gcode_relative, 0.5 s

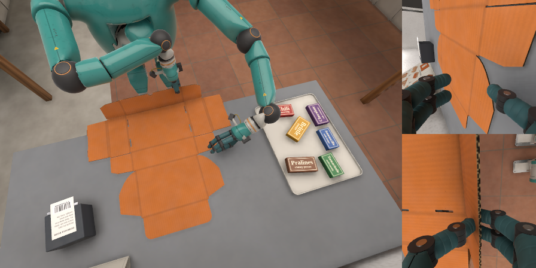R 345 115 69, 17 8 -98, -99 1 -17, 0, tips 0 0 142, 12 14 145, -12 15 145. L 645 201 60, 17 -85 -50, -4 50 -87, 44, tips 0 31 145, 12 -30 147, -12 -29 147. Base. Camera 862 90 753, -39 9 -92, 26 96 -1

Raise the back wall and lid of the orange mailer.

T1 G91 G1 X-0.1 Y-0.9 Z-0.8
T2 G91 G1 X0.8 Y0.0 Z-1.5 A-1.1 B-0.1 C0.2 S43.8
